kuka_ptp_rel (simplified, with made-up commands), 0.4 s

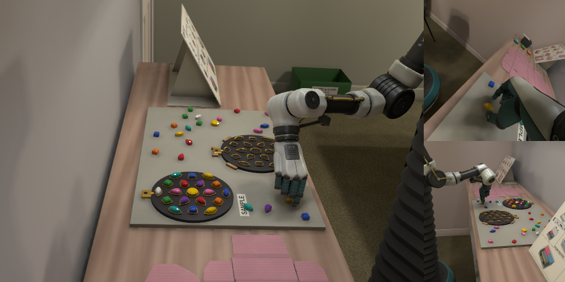R joints 14 10 87 44 -86 -66, 454 -195 834, 0 0 -100, 38 93 0, 16, tips 15 25 124, 15 70 125, 6 44 74, -10 41 66, -22 39 60. Torso joints 451. Base. Camera 1140 510 1510, -46 -74 -49, -86 50 6

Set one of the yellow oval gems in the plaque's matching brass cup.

PTP_REL {A1 -0.07, A2 0.00, A3 -0.62, A4 0.03, A5 0.51, A6 -0.47}
GRIP(16.7)
